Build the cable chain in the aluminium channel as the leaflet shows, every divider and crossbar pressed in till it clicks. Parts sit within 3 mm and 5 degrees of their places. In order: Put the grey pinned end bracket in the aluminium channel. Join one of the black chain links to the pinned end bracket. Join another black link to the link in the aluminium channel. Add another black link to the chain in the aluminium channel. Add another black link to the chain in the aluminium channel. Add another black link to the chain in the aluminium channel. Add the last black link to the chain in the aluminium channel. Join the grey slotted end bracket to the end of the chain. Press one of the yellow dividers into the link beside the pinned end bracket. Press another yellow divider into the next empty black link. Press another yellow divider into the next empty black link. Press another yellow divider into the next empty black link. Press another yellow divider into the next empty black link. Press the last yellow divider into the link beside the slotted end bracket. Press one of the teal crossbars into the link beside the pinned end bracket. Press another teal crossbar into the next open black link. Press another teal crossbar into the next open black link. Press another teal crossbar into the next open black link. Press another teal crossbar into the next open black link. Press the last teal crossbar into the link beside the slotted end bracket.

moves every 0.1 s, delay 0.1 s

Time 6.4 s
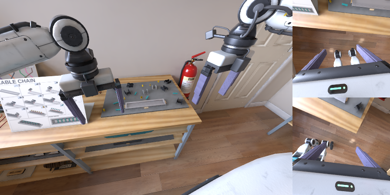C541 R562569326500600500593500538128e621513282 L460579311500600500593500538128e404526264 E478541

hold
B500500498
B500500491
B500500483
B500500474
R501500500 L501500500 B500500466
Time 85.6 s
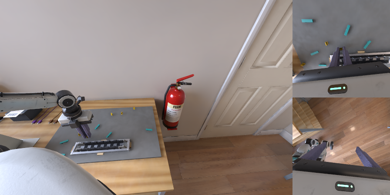C537 R616571236500600500585500448128e615514161 L417633333500600500599500516013e373534280 E531537

L505483475500504500500
L506491468500505500500
L505501473499504500500
L504508482499503499500
L502507491
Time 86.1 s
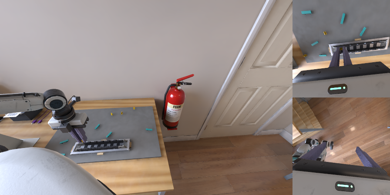C537 R616570236500600500585500448128e615514162 L419625322500600501600500509013e371531270 E531537

hold
hold
hold
L500506500
L500512500500500501500
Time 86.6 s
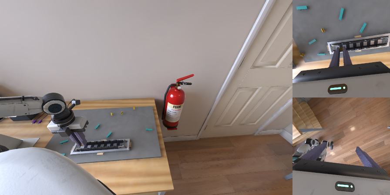C537 R616570236500600500585500448128e615514161 L420628318501600500600499508013e370530269 E531537

L500513500
L499511500
L500509500
L500507500
L500505500
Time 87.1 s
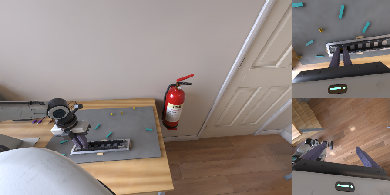C537 R616570236500600500585500448128e615514161 L420634318500600500600500508013e371531273 E531537

L500505500
L500507500
L500509500
hold
hold
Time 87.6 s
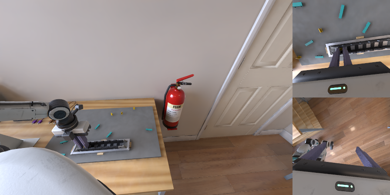C537 R616571236500600500585500448128e615514162 L419635319499600500600501508013e371531274 E531537

L500505499
L500502499
L500501500
L500501500500500500510
L500500500500500500508e499503498
hold
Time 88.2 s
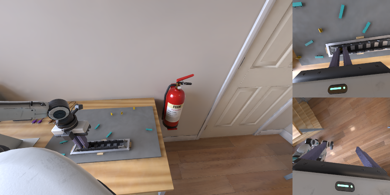C537 R616570236500600500585500448128e615514162 L419634318500600500600500508013e371531273 E531537

hold
L500499499
L500491499
L500482501
L502481506500502500500
